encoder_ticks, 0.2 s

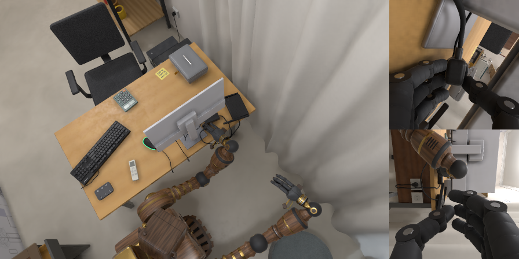R joints 81 6 33 97 -107 -69, 700 -72 873, -22 98 -3, -8 1 100, 0, tips 0 -8 144, 23 2 146, 0 6 147, -23 2 146. L joints 59 -3 83 -82 -111 -119, 610 432 795, -8 92 -38, -37 32 87, 19, tips 0 18 144, 23 -17 147, 0 -19 146, -23 -13 145. Torso joints 278. Camera 307 -181 2428, 13 37 -92, 81 -57 -12
2972,2111,2424,3151,836,1258,0,0,-8,144,23,2,146,0,6,147,-23,2,146,2721,2018,2990,1113,791,695,19,0,18,144,23,-17,147,0,-19,146,-23,-13,145,278

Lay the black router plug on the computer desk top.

2970,2111,2428,3152,836,1260,0,0,-6,143,23,2,145,0,2,146,-23,2,145,2722,2023,2987,1118,788,692,4,0,10,141,23,-11,145,0,-9,143,-23,-13,145,278
